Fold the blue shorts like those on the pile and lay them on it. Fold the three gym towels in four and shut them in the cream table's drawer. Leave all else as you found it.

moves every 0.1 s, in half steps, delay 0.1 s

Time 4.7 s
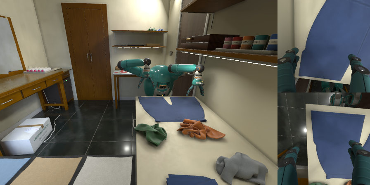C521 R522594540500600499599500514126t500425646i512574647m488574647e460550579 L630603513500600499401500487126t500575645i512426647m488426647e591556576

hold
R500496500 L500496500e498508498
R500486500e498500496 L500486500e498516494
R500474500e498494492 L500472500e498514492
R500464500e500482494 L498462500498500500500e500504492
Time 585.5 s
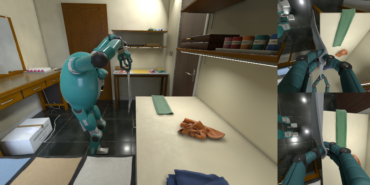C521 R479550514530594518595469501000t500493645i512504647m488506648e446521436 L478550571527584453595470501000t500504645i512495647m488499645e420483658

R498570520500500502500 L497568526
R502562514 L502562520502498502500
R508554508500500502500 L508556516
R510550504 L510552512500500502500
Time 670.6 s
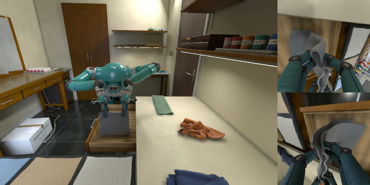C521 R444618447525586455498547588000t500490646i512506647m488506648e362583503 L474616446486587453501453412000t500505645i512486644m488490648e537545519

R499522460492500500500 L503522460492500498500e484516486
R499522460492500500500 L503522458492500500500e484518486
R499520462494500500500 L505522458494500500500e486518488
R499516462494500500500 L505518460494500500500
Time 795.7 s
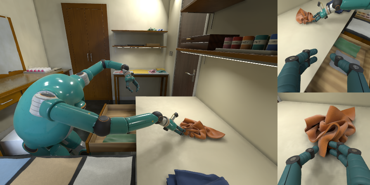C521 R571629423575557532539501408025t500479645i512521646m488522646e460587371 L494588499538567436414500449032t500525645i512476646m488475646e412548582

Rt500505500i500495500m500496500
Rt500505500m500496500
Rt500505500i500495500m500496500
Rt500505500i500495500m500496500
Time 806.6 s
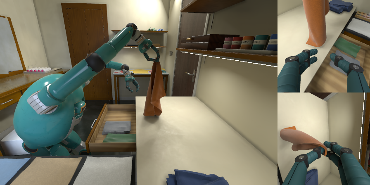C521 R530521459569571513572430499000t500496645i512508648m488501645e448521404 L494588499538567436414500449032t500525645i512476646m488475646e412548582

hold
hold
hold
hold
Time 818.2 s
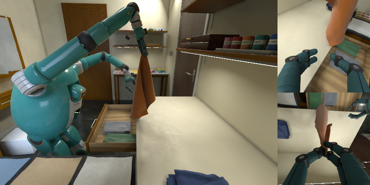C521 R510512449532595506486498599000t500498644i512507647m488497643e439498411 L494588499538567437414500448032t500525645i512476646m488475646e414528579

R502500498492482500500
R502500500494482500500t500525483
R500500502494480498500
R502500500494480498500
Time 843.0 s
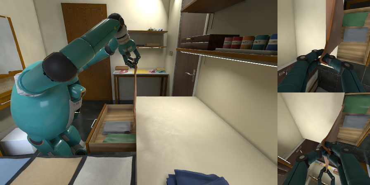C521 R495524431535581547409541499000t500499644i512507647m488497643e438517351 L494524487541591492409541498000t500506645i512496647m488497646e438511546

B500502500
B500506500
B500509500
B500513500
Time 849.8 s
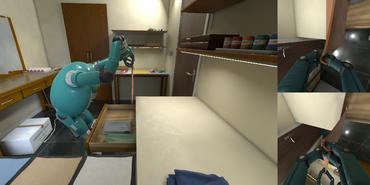C521 R487539522542577548413549498000t500499644i512507647m488497643e452547442 L487537578548587492413549499000t500506645i512496647m488497646e446535639

hold
hold
hold
hold
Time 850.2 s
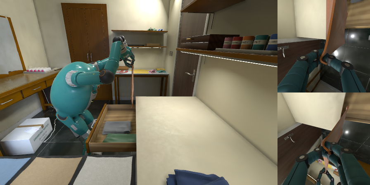C521 R488539522542577548413548498000t500499644i512507647m488497643e452547442 L487538579548587492412548499000t500506645i512496647m488497646e446535639

hold
hold
hold
hold
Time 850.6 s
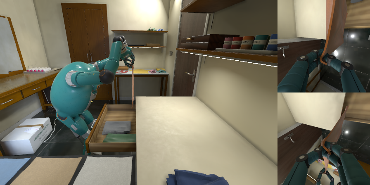C521 R488539522542577548413548498000t500499644i512507647m488497643e452547442 L487538579548587492412548499000t500506645i512496647m488497646e446535639

hold
hold
hold
hold
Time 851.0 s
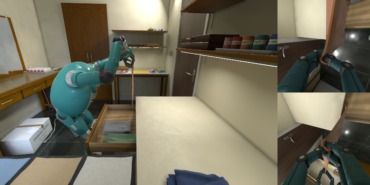C521 R488539522542577548413548498000t500499644i512507647m488497643e452547442 L487538579548587492412548499000t500506645i512496647m488497646e446535639

hold
hold
hold
hold
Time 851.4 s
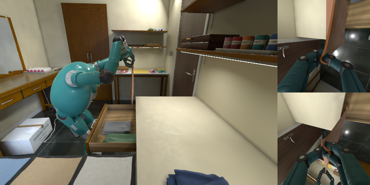C521 R488539522542577548413548498000t500499644i512507647m488497643e452547442 L487538579548587492412548499000t500506645i512496647m488497646e446535639

hold
hold
hold
hold
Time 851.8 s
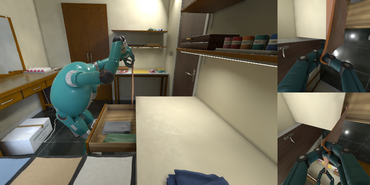C521 R488539522542577548413548498000t500499644i512507647m488497643e452547442 L487538579548587492412548499000t500506645i512496647m488497646e446535639

hold
hold
hold
R516500500 L516500500e494490504
R532500501 L532500501e492488506
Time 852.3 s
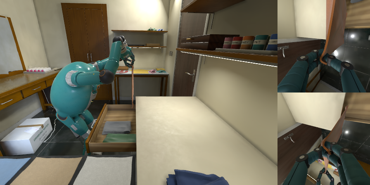C521 R488539522542577548413548498000t500499644i512507647m488497643e452547442 L487538578548587492412548499000t500506645i512496647m488497646e446535639

R538502501 L538502503e492486504
R538502499 L538502501e492484502
R538500499 L538500501e492482500
R538498499 L536498501e492480498
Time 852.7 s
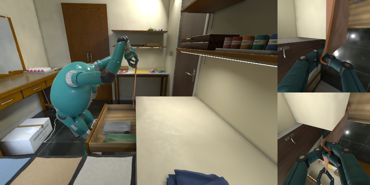C521 R495540522542577548412548498000t500499644i512507647m488497643e453548444 L494538579548587492412548499000t500506645i512496647m488497646e445532639

R538500501500502500500 L538500503e494482496
R536500501 L538502503e494482496
R536508501 L536508501
R536514499500500498500 L534514501500500498500
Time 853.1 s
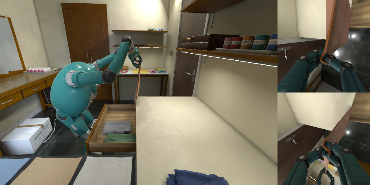C521 R504540523542578548412548499000t500499644i512507647m488497643e455547447 L503538579548587492412548499000t500506645i512496647m488497646e443528638

R536516499 L536516501
R534516499500500496500 L536516501500500498500
R534518499 L536518503500500496500
R536518501 L536520503
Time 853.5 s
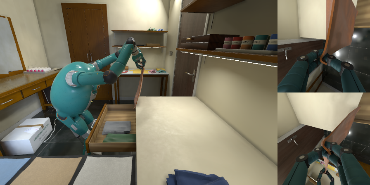C521 R512543522543577548413549499000t500499644i512507647m488497643e456549449 L512542579549587492413549498000t500506645i512496647m488497646e445529636

R538524501500502498500 L538524503500500496500
R540532499500504496500 L540530501500502496500
R542536499502504496500 L540534501500502496500
R542534499 L542534501500500494500
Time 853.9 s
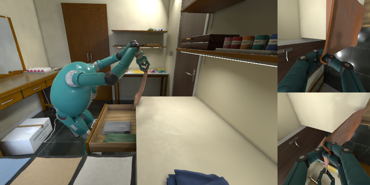C521 R521549523545576547414551500000t500499644i512507647m488497643e457552451 L520548579551586492414551499000t500506645i512496647m488497646e448533635

R542534499502504498500 L542536503500500494500
R540534501502504496500 L540536503500500494500
R538534501502504496500 L538534501500500494500
R536532499502504496500 L536532501500500494500
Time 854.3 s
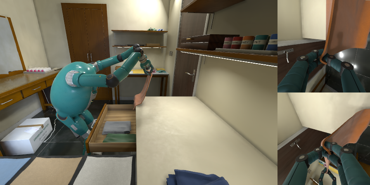C521 R529556523547575547415552503000t500499644i512507647m488497643e458556453 L528554579554584492416554499000t500506645i512496647m488497646e450537633

R534530499502502494500 L532532501500500494500
R532532499502502494500 L532532503500500494500
R532532501502502496500 L532532503500500494500
R534530501502504496500 L534532503500500492500
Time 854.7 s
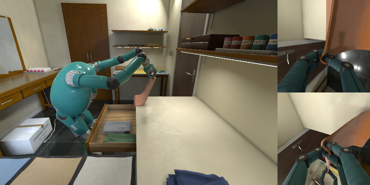C521 R537563523550572548416554505000t500499644i512507647m488497643e459561454 L536561579557582492418557499000t500506645i512496647m488497646e452542632

R534530499502504494500 L534532501500500492500
R532532499 L532532501500500494500
R532530499502502496500 L532530501500500494500
R530528499502504496500 L530530501500500494500
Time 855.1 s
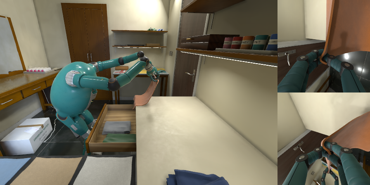C521 R545571523553570548418557508000t500499644i512507647m488497643e459564456 L544569579561579492421561499000t500506645i512496647m488497646e454546630

R530530499 L530530503
R530530501502502496500 L530528503500500494500
R530530501502502496500 L530530501500500494500
R530530499502502496500 L530530503500500494500
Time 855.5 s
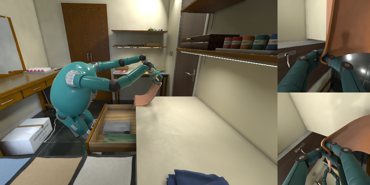C521 R552577523556568548420559510000t500499644i512507647m488497643e460567459 L551575579564576492423564499000t500506645i512496647m488497646e455550628

R530526499502504496500 L530528501
R528526501502504496500 L528528501500500496500
R526522499500502496500 L524524503500500494500
R522518499 L520518503
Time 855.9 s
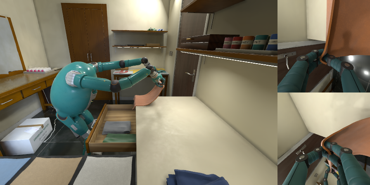C521 R558582523558566548421560513000t500499643i512507647m488497643e461569463 L557581579566575492425566498000t500506645i512496647m488497646e457554624

R518514500502502496500 L520514503500500496500
R518512500 L518514500
R518514498 L518514500502500496500
R516512500500500498500 L518512502
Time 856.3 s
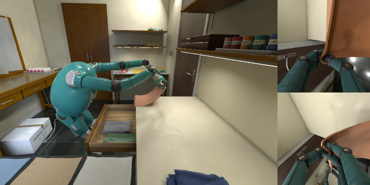C521 R562586523560565548422561514000t500499643i512507647m488497643e461570466 L561584579568573492427568499000t500506645i512496647m488497646e458556621

R510508498 L510510502500500498500
R504502498500502498500
hold
hold
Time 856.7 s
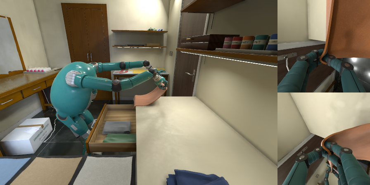C521 R565588523561564548423562514000t500499643i512507647m488497643e462570468 L564586579569572492428569499000t500506645i512496647m488497646e459557620

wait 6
R504498498500500498500 L504498500500500498500
R508498498 L510498500
R510498500500500498500 L512498500500500498500
R512498500500500496500 L510496502500500496500
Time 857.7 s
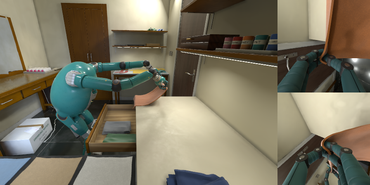C521 R565588523561563548424563515000t500499643i512507647m488497643e462570469 L565586579570571492429570499000t500506645i512496647m488497646e459558619

R512498498500500496500 L510498500500500496500
R510498498500500496500 L510498502500500496500
R512498500 L512498500500500496500
R512496500500502496500 L512496502500500496500
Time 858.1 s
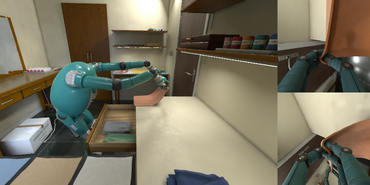C521 R568588523563562548425565514000t500499643i512507647m488497643e462569471 L567586579572569492430572499000t500506645i512496647m488497646e459558617

R512496500500502496500 L514496502500500494500
R512498498502502496500 L512496500
R508498498 L508498500500500498500
R504500498
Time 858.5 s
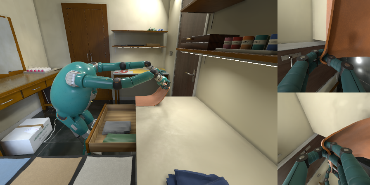C521 R570587523564560548427566515000t500499643i512507648m488497643e463568474 L570585580574567492433574499000t500506645i512496647m488497646e460558615

L500500500
hold
hold
hold
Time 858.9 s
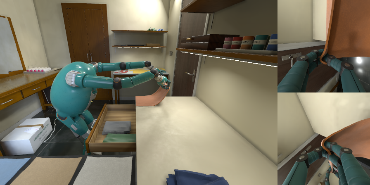C521 R571587523565559548427567516000t500499643i512507648m488497643e463568474 L570585579574567492433574499000t500506645i512496647m488497646e460558615

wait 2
R484500500498498504500 L484500502500500504500
R470502499496498508500 L470502501500500510500
R464502497496498510500 L464502499500500512500e493488524
R462502497498496510500 L462502499500500512500
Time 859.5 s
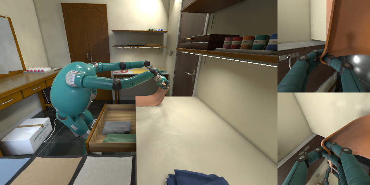C521 R567587523562562547425564514000t500499643i512507648m488497643e462569471 L566585579571570492430571499000t500506645i512496647m488497646e459558618

R456504497498496510500 L456502501500500512500
R448506499496496510500 L448504501500500514500
R442502498496494512500 L444502500500500514500
R442504498496494512500e489504460 L444504498500500514500
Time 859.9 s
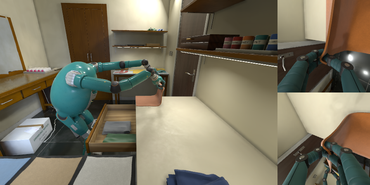C521 R557588523556568547420559511000t500499643i512507647m488497643e461572464 L556586579564576492424564499000t500506645i512496647m488497646e457556624

R446510499496496508500 L446510499500500512500
R452516497498496506500 L450516499500500510500
R454516499498496506500 L452516501500500508500
R454518499498498506500 L454518499500500506500e487498528
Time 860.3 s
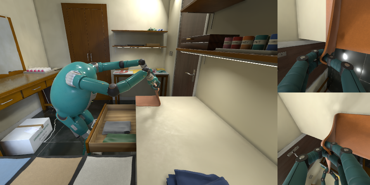C521 R546590523551571548417555507000t500499643i512507647m488497643e458574456 L545589579559581492419559498000t500506645i512496647m488497646e455556631

R454518499498498506500 L454518501500500506500
R454518497498496506500 L454518499500500508500
R454520499498496504500 L454518499500500508500
R456520499498496504500 L454520499500500506500
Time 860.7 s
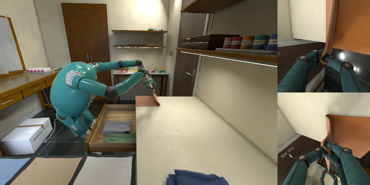C521 R535594523548574547415552505000t500499643i512507647m488497643e455577450 L535593579555583492416555498000t500506645i512496647m488497646e452557637

R458524499 L456526499
R462530499498498500500 L460532501
R464534499 L462534499
R464534499498496500500 L462534499
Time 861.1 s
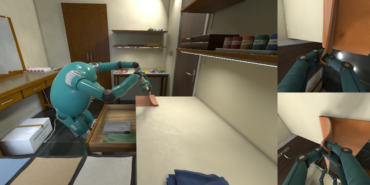C521 R527600523547575547414552503000t500499643i512507647m488497643e452581444 L525599579554584492416554498000t500506645i512496647m488497646e449559642

R464534497498496500500 L462534499
R462534499498496498500 L462536501
R462534499 L462534499
R464534499498498498500 L462534499e488506516
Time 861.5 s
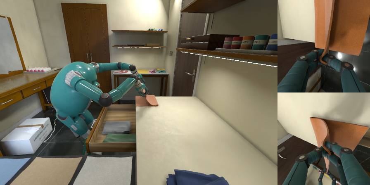C521 R519607523546575547415553500000t500499643i512507647m488497643e448585439 L517606579553584492416554498000t500506645i512496647m488497646e446562647

R470532499 L468534499
R474532499500498498500 L472536499500502498500
R476534499 L474536499
R476534499500500498500 L474534499500500498500
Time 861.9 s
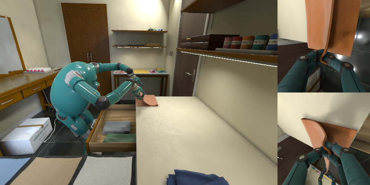C521 R513614523547575547416554499000t500499643i512507647m488497643e443589436 L511613579554584492416554499000t500506645i512496647m488497646e444565650

R476534499500500496500 L474534499
R476532499500500496500 L476534501500500498500
R482528498 L480528501500500496500
R486524500 L484524500
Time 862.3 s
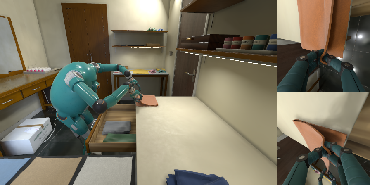C521 R507622523549573548417556499000t500499643i512507647m488497643e439594433 L505621579556583492417556499000t500506645i512496647m488497646e442569652

R490520500500500498500 L488522500
R490520500 L490522500
R490520498 L490522500500500498500
R490520500500500498500 L488520500
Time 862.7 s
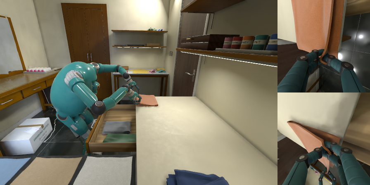C521 R505626522549573548417556499000t500499643i512507647m488497643e437596432 L503625579556582492417556498000t500506645i512496647m488497646e441572652

R494512500 L492512500
hold
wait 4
L502500502
hold
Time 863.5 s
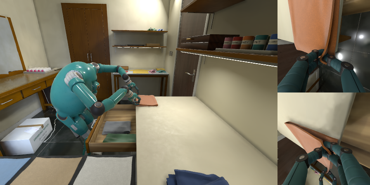C521 R504628522550572548418557499000t500499643i512507647m488497643e436598432 L501628578557582492418557498000t500506645i512496647m488497646e440574653

hold
hold
R500498500t500520487i500478488m500490494 L500498500t500477485i500520488m500517490
R500494500t500503495i500493494m500504499 Lt500493494i500505495m500503496
R500492498t500484501i500509498m500520503 L500496500t500511500i500487499m500486500
